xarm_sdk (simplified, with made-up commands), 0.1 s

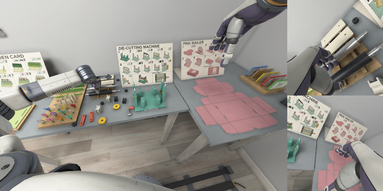R 480 -137 405, 0 0 -100, 100 0 0, 96, tips 15 -12 123, 21 106 124, 4 106 125, -13 107 122, -28 104 102. L 554 440 62, -6 14 -99, -91 -41 0, 38, tips 15 -20 124, 21 -74 125, 4 -74 125, -13 -74 121, -28 -76 110. Base. Camera 128 18 540, 67 16 -72, 23 -97 0
right.set_servo_cartesian([480.2, -137.4, 404.7, 180.0, 0.0, 90.0])
right.set_gripper_position(850)
right.move_thumb(14.9, -12.0, 123.1)
right.move_index(21.1, 105.6, 124.2)
right.move_middle(3.9, 106.3, 125.3)
right.move_ring(-12.5, 106.7, 121.6)
right.move_little(-28.1, 104.4, 102.2)
left.set_servo_cartesian([553.7, 440.4, 62.3, -179.7, 8.7, -65.7])
left.set_gripper_position(340)
left.move_thumb(14.8, -20.3, 124.3)
left.move_index(21.1, -73.7, 125.3)
left.move_middle(3.7, -73.8, 125.1)
left.move_ring(-12.7, -74.1, 121.4)
left.move_little(-27.6, -75.7, 109.5)
base.move(0.0, 0.0, 0.0)

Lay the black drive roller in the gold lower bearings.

right.set_servo_cartesian([480.6, -137.4, 404.6, 180.0, 0.0, 90.0])
left.set_servo_cartesian([557.2, 434.9, 40.8, -180.0, 9.3, -65.2])
left.set_gripper_position(343)
left.move_thumb(14.5, -20.0, 124.7)
left.move_index(20.9, -74.2, 125.3)
left.move_middle(3.8, -73.2, 125.2)
left.move_ring(-12.8, -74.7, 121.6)
left.move_little(-27.6, -76.4, 109.6)
